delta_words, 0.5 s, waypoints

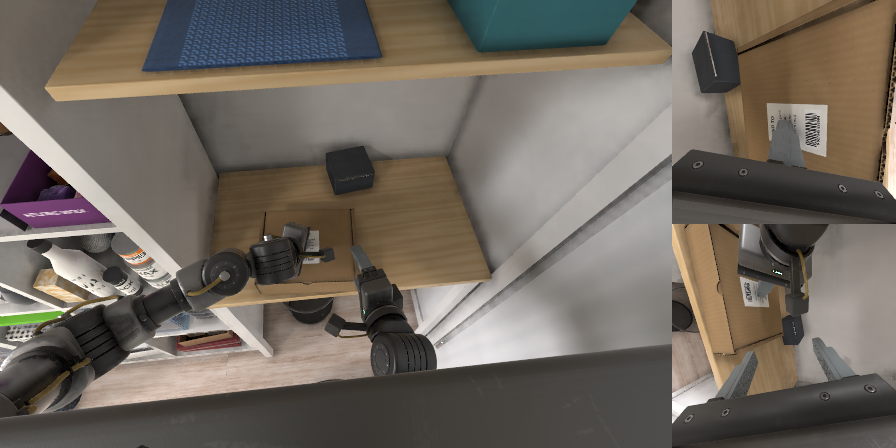R 45 584 262, -25 41 88, -11 -91 39, 77. L -74 684 371, 19 78 60, -23 63 -75, 0. Base. Head -6 57. Camera 768, 0 85 53, 100 0 0

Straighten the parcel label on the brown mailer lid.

R right 0 L down 5 tipaway 0 B500500500 E499500
